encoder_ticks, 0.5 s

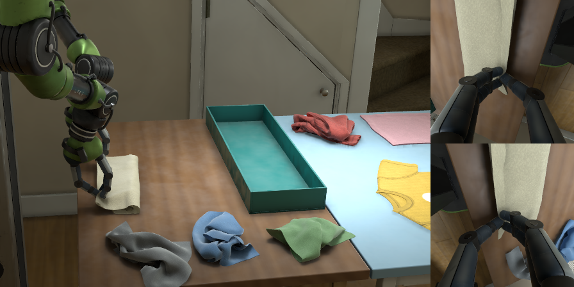R joints -63 -29 91 21 -74 56, 143 -96 45, 30 0 -96, 96 -1 30, 0, tips 0 -7 146, 12 4 147, -12 6 147. L joints -59 -31 92 20 -74 51, 145 116 44, 31 0 -95, -95 0 -31, 0, tips 0 5 147, 12 -7 147, -12 -6 147. Torso joints 835. Base. Camera 127 -1543 788, 18 90 -39, 98 -18 4
1330,1723,3086,2287,1201,2682,0,0,-7,146,12,4,147,-12,6,147,1378,1698,3097,2270,1204,2631,0,0,5,147,12,-7,147,-12,-6,147,835,0,0,2048

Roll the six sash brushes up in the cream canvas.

1359,1749,3024,2297,1224,2644,0,0,10,139,12,-8,142,-12,-6,141,1420,1728,3031,2273,1215,2575,0,0,-12,138,12,6,142,-12,6,142,835,0,0,2048
